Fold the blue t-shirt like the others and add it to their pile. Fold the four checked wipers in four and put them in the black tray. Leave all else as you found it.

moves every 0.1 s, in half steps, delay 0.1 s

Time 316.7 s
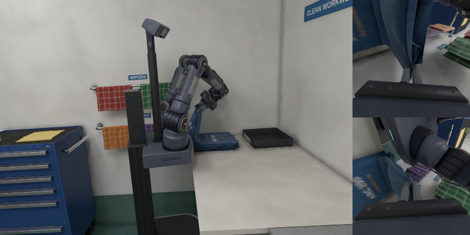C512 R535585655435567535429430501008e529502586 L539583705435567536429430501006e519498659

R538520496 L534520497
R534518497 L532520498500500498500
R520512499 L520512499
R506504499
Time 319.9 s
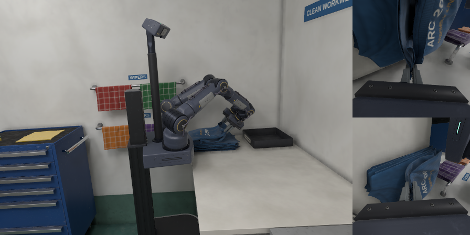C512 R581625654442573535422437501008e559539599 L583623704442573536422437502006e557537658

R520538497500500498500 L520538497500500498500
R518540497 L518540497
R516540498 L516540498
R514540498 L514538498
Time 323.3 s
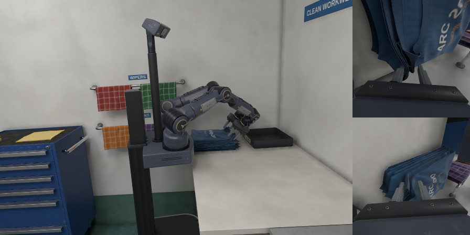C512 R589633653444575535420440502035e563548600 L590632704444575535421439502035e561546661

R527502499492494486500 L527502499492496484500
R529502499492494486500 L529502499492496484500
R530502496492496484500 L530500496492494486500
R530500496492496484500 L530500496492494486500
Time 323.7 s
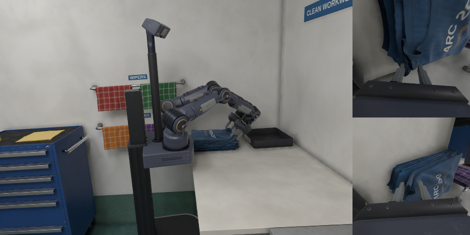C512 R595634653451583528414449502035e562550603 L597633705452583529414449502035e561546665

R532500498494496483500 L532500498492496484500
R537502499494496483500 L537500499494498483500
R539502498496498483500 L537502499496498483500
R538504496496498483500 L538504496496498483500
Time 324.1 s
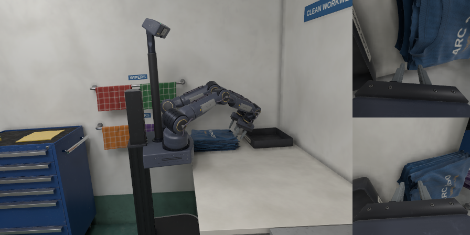C512 R603635653461589522409460502035e562553605 L605633705461589523409459502035e561547668

R534502497496498483500 L534502497493498481500
R530502496494498483500 L529500499494498483500
R520498497496498485500 L518496497497498486500
R512494497497500488500 L513494495497500488500
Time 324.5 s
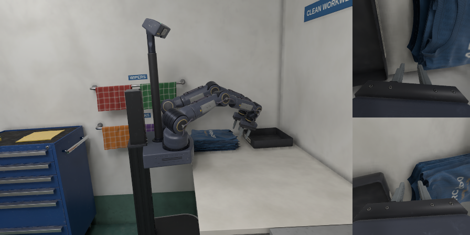C512 R611635653472594518404471502035e562555606 L612634704472594519404471501035e560546670

R507486496500500492500 L507486496499500490500
R505480497500500494500 L504480499500500492500
R503472497500500494500 L504472499500500494500
R502466500500500494500 L502466500500500494500
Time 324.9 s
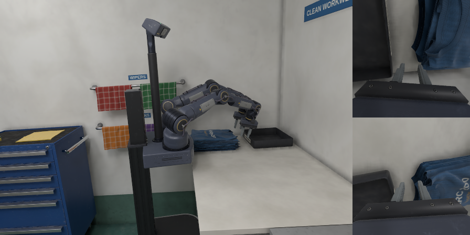C512 R613632653477596517403477502035e560550606 L614631704478596518403477502035e559542670

R500460500500500494500 L501460498500500494500
R501456498499500494500e486478503 L501454498500500494500
R501452498499500494500e483478506 L500450498501500496500
R500452498500500494500e488474501 L500452498499500496500
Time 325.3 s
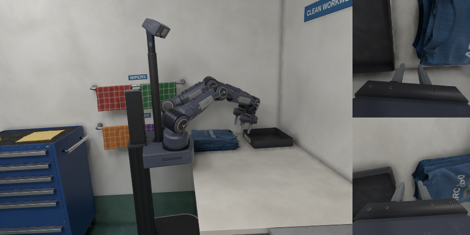C512 R614624653482597517402481502035e557544607 L615623704482597518402482501035e556535670

R497468497 L500468498499500496500
hold
hold
hold
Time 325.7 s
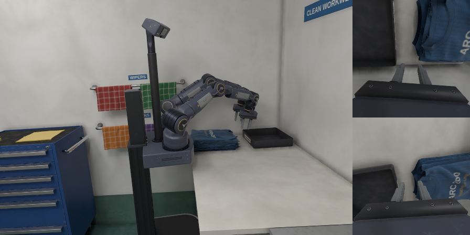C512 R614619653484597517401484502035e556541606 L615617704484597518401484502035e554533670

hold
R499496496500502500500
R500492494500506500500
R502484491500510500500
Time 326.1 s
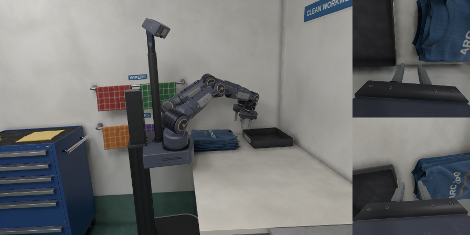C512 R614618652484597517401483504035e556541606 L615618704484597518401484502035e554533670

R503476487498516500500
R503470481499524502500e505484480
R504464476499530504500e507478471
R505456472497534505500e505474470
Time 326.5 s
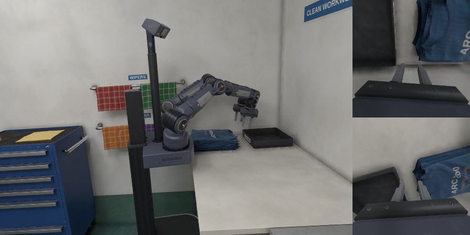C512 R615613650485597519403482517035e556538604 L615618704484597518401484502035e554533670

R505450470497540503500e500468469
R506446466497544505500e498466461
R505438462497548505500e497462457
R502434458497552505500e492458454
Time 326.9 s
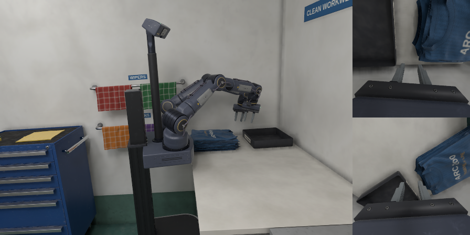C512 R617603643488597521413480546035e555530597 L615618704484597518401484502035e554533670

R499430455497556505500e489456451
R498426451498558507500e486456446
R493424450498560507500e482456445
R491422449499562504500e477456442 L498498499
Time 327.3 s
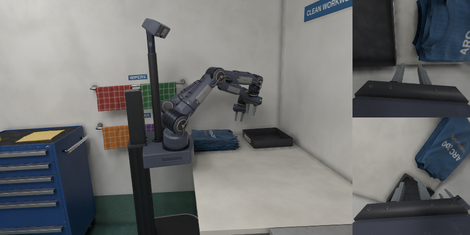C512 R617588634493597523441478577035e552519586 L615617704484597518401484502035e554533670

R488420447499562502500e472458441
R484416444499566502500e468456438
R481418443500566502500e463458437
R477422444502564501500e459464438
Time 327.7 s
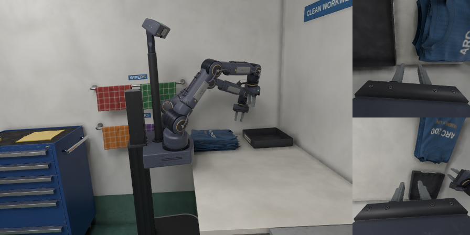C512 R614568621504597523490478597035e543506569 L615617704484597518401484502035e554533670

R475422444504564499500e455468439
R473422445503564497500e452470442
R470424446505562497500e451472445
R468424446507564494500e447476446
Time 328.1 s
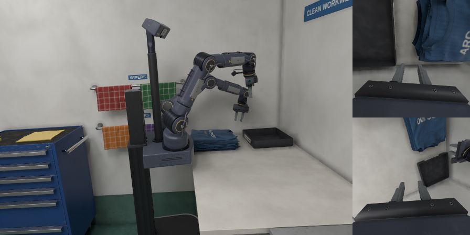C512 R609552609516596522534474590035e532499555 L615617704484597518401484502035e554533670

R466428447508562492500e443480448
R466432449510558491500e444484452
R465438453510554491500e446488458
R466442455510552489500e447490462
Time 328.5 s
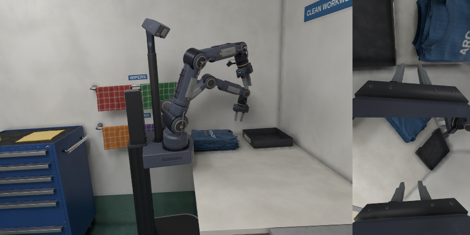C512 R602537598532593518567465565035e519495544 L615617704484597518401484502035e554533670

R467446459511548487500e448494466
R465448461511544487500e449496470
R466454465511540487500e454498475
R469458469512538489500e459498477
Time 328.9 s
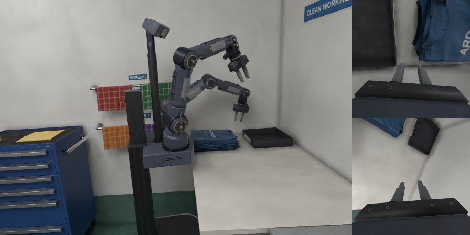C512 R595526590546588512580453536035e507494537 L615617704484597518401484502035e554533670

R475466474510532489500
R478470479508526490500
R479476483508520490500
R482480486506516492500
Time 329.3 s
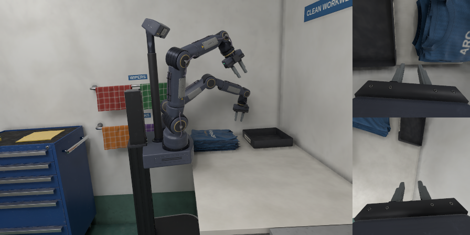C512 R591520585554584508582446518035e501494534 L615617704484597518401484502035e554533670

R487486491505512495500
R492492494503508497500
R495496497
hold
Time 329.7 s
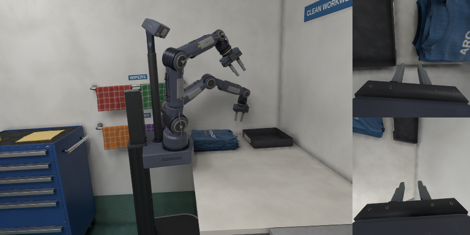C512 R589518583557582507581443509035e497494532 L615617704484597518401484502035e554533670

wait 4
R496498501
hold
hold
hold
R498500500 L491474490500516502503
L484452479501530506500
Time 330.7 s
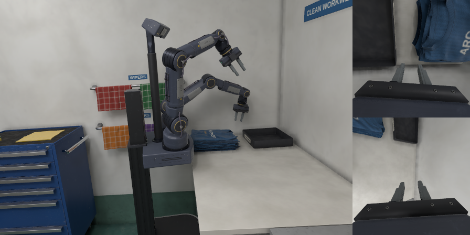C512 R589518584557582507581443510035e498494533 L614616703484597518402483506035e554531669

L480440472500536506500
L481444474500536506500
L483444475501534506500
L483444475501536506504
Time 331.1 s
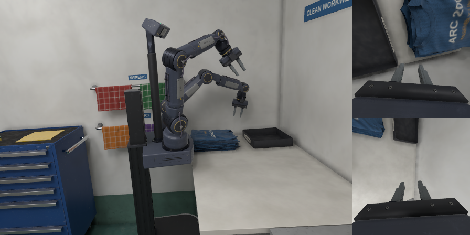C512 R589518583557582507581443510035e498494533 L611604698486596523407479531038e547522666

L483446475500536506500
L481446476500534506500
L481446476500534506500
L481446474501536506503
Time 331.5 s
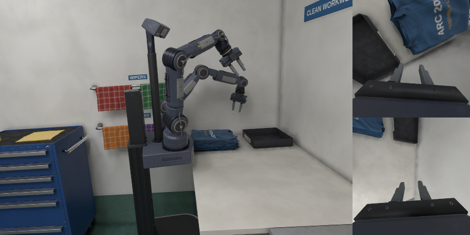C512 R589518583557582507581443509035e498494533 L608592692488596526420475554042e540514664

L483448475501536506500
L483450475501534506500
L483450475503534505500
L483450475505534505500
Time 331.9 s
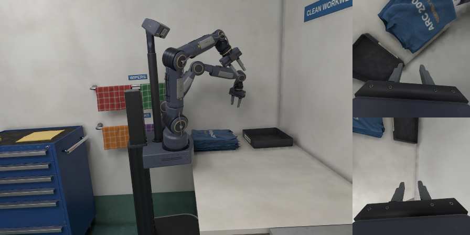C512 R589518583557582507581443509035e498494533 L605581687492595531438471573045e533507662

L483450475505536505500
L484452477503534505500
L483450475503536505500
L483452475505536505500
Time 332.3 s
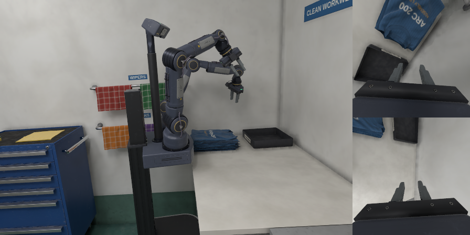C512 R589518583557582507581443509035e498494533 L602572682496594535457467584045e528503662

L483452475505536503500
L483454475503534503500
L483454475503536505500
L485458475505534505500
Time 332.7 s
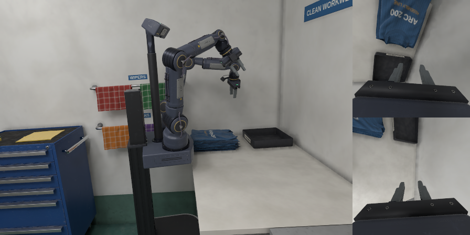C512 R589518583557582507581443509035e498494533 L599562677504593537482464591045e520499662

L485456475505536503500
L483458475504536501500
L483460475506534500500e465486501
L485460475506534500500
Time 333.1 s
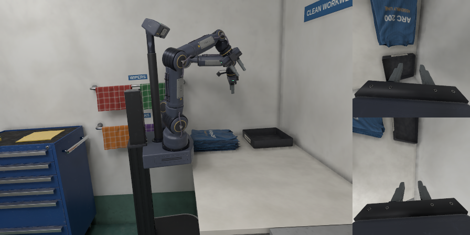C512 R589518583557582507581443509035e498494533 L596552671514591539510459591045e511495664

L485460473506536500500
L485462475506534500500
L485462473506534499500
L485464473506536500500
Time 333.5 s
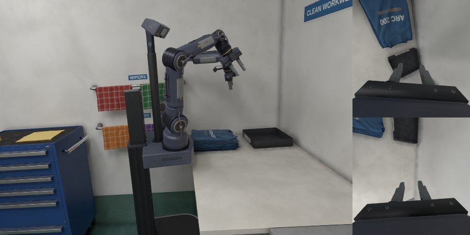C512 R589518583557582507581443509035e498494533 L593544665524589538534455583045e504493666

L485464473506536500500
L485464473506536500500
L485466473504534499500
L485466475504534499500
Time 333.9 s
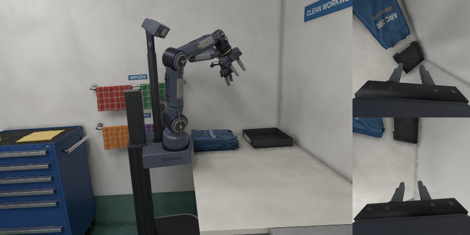C512 R589518583557582507581443509035e498494533 L590537659534588534554452569045e498492669

L485466473505536497500
L484466471505536497500
L484466471503534497500
L484468471503534495500
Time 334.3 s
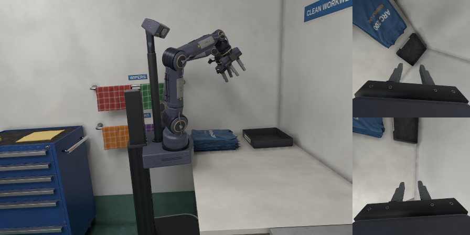C512 R589518583557582507581443509035e498494533 L588530653542586528568449553045e495491672

L484468471505536495500
L484470471505536497500
L484470469503536497500
L484470471503534495500
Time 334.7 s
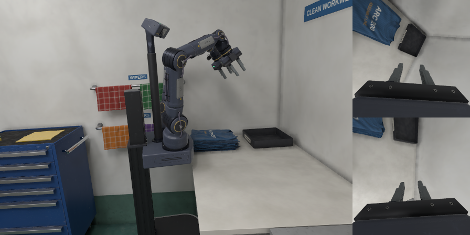C512 R589518583557582507581443509035e498494533 L585523646552584517578445529045e489491677

L482470470505536495500
L483474473505534497500
L489482482501520498500
hold
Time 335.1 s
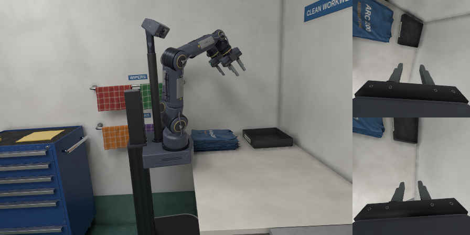C512 R589518583557582507581443509035e498494533 L582518641557582508581443510045e487492679

hold
L498500500500500500500
hold
B499500504
B498500510
B496499517
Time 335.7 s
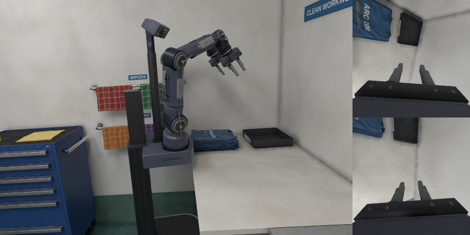C512 R589518584557582507581443510035e498494533 L582518641557582507581442510045e486492680

B495499524
L496498501 B493499532
B492499539
B491498545
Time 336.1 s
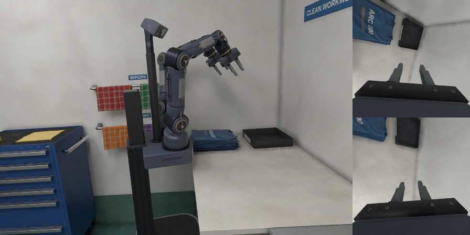C512 R588518593556582512580443517035e503494535 L576518650556582512580443517045e476492680

B490498551
B488498557
B487498563
B486498566
